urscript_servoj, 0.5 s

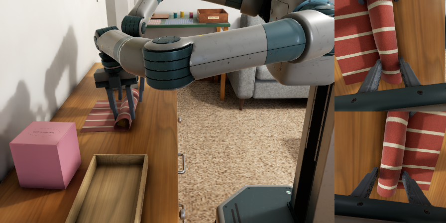R joints 105 18 -117 97 -83 61 -14, 628 -40 36, 10 7 -99, 99 0 10, 65. L joints 86 29 -90 91 93 -87 -28, 626 114 34, -10 -7 -99, -100 0 10, 44. Torso joints 615. Base. Camera 443 1077 499, 4 -90 -42, -100 -3 -2
servoj([1.8326, 0.3188, -2.0463, 1.7012, -1.4504, 1.0685, -0.2505]) # right
rq_move(126) # right
servoj([1.5050, 0.4977, -1.5660, 1.5869, 1.6272, -1.5231, -0.4805]) # left
rq_move(168) # left
set_torso([0.615])
set_base([0.000, 0.000, 0.0000])

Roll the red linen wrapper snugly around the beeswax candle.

servoj([1.8812, 0.3163, -2.1466, 1.9810, -2.0011, 1.0001, 0.2474]) # right
rq_move(205) # right
servoj([1.4721, 0.3529, -1.5508, 1.1808, 1.8631, -1.7538, -0.6974]) # left
rq_move(187) # left
set_base([0.000, 0.000, -0.0005])
